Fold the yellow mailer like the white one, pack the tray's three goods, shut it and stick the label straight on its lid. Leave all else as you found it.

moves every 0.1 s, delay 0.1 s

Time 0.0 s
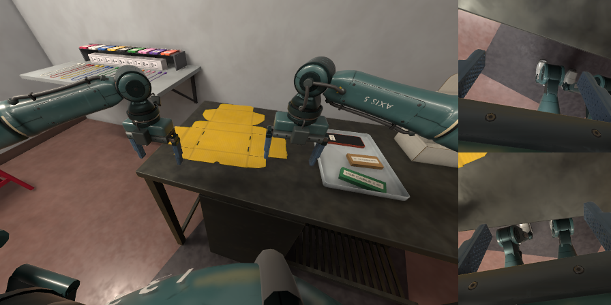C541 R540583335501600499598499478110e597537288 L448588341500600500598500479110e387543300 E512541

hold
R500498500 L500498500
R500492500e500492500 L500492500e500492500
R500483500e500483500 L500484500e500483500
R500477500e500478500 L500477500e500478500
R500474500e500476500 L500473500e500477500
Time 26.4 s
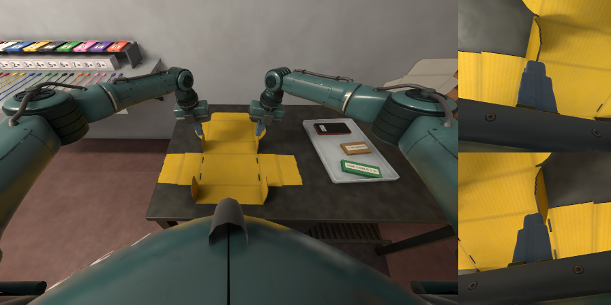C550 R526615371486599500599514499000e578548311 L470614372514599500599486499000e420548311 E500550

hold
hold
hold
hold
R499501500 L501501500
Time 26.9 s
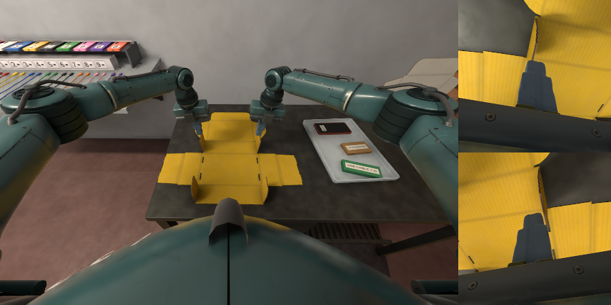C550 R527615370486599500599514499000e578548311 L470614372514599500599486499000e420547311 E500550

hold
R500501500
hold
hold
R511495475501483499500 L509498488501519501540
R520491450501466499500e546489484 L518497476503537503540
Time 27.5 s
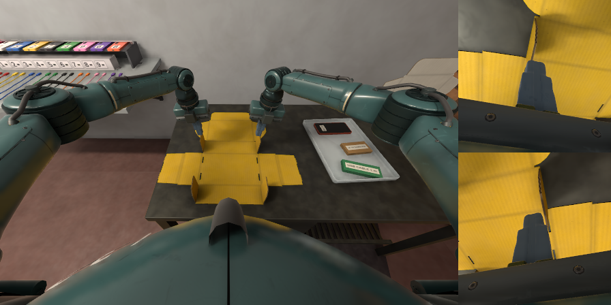C550 R527615369486599500599514502000e578548310 L470614371514599500599486495000e421547311 E500550

R520490440501460499500 L523495471504544503540
R512492438501459499500 L522495471503544503540
R503496437501459498500 L521496472502544503540e505495502
R496498437501459498500 L521496472503544503540e508493504
R492499437500459498500e510495493 L521497473503544503536e506494502
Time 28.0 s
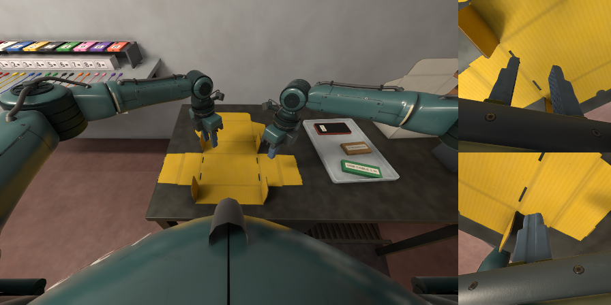C550 R533611336492599495571510570000e600544301 L482612356506600497563494422041e421546311 E500550

R490500438500459498500e504496497 L520501475503543503500e508498502
R489504442501458498500e499500501 L518511478502537502500e510502502
R490513448501460499500e493505504 L515524482502529502500
R494533467500475499500 L509541489501516501500
R497547486499491500500 L503551496
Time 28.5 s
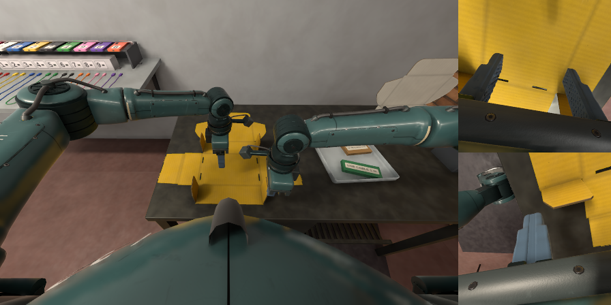C550 R528615305500600494504506600000e601544300 L492619344500600500500500400072e426546312 E500550

R498534496 L501535500
L500511500
R500500500
hold
L500500501
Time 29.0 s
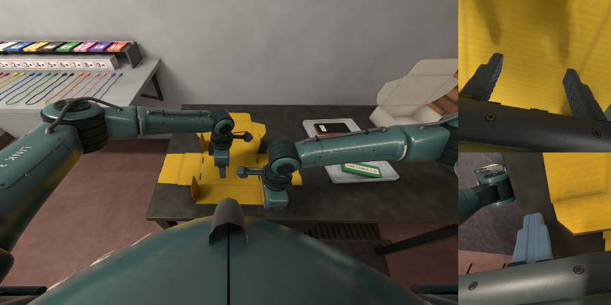C550 R527627303500600493501507600000e599551300 L492631343500600500499500400072e428554312 E500550

hold
L500500500
R500499501
hold
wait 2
R499504500 L500506500
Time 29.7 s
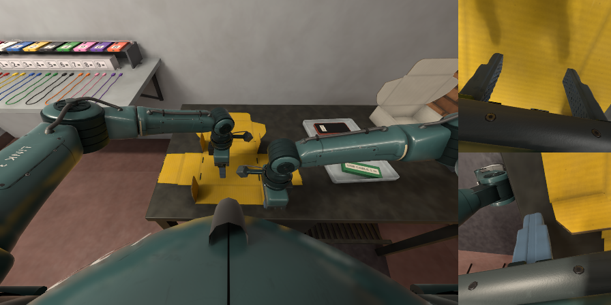C550 R527626304500600493501507600000e599551300 L492631343500600500499500400072e428554312 E500550

R499507500 L499512500500501500500
R499506501 L499514500
R500502502 L500513500
R500500503 L501512499
R500500505 L501514500
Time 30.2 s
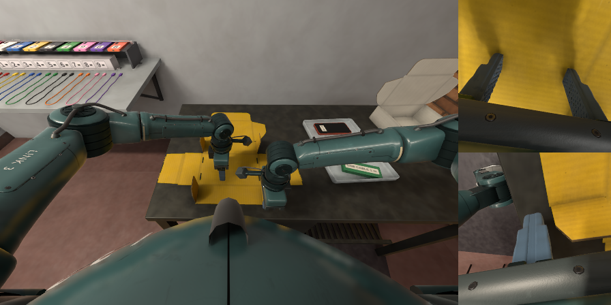C550 R527629304500600493501507600000e599552300 L492636343500600500498500400072e429557311 E500550

R500500507 L500517500
R501500509 L500519500
R501495511
R500490513
R500486516
